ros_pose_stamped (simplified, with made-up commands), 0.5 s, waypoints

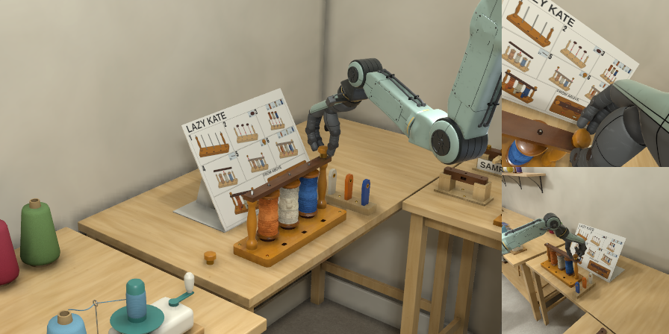R 643 -41 199, -1 0 -100, 100 -4 -1, 33, tips 19 30 149, 30 82 150, 8 83 150, -14 48 79. Base. Camera -879 1332 1013, 74 -55 -39, -59 -80 1
pose: {position: {x: 0.6431, y: -0.0413, z: 0.1993}, orientation: {x: -0.722, y: -0.692, z: 0.002, w: 0.001}}
gripper: {position: 0.0335}
thumb: {thumb_x: 0.0195, thumb_y: 0.0298, thumb_z: 0.1488}
index: {index_x: 0.0304, index_y: 0.0819, index_z: 0.1502}
middle: {middle_x: 0.0081, middle_y: 0.0828, middle_z: 0.1500}
ring: {ring_x: -0.0135, ring_y: 0.0481, ring_z: 0.0794}
base: {forward: 0.0000, left: 0.0000, turn_left: 0.000}

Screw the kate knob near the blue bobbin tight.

pose: {position: {x: 0.6439, y: -0.0411, z: 0.1993}, orientation: {x: -0.473, y: -0.881, z: 0.001, w: 0.001}}
gripper: {position: 0.0334}
thumb: {thumb_x: 0.0194, thumb_y: 0.0294, thumb_z: 0.1487}
index: {index_x: 0.0303, index_y: 0.0818, index_z: 0.1502}
middle: {middle_x: 0.0081, middle_y: 0.0834, middle_z: 0.1500}
ring: {ring_x: -0.0135, ring_y: 0.0482, ring_z: 0.0794}
base: {forward: -0.0002, left: 0.0000, turn_left: 0.000}
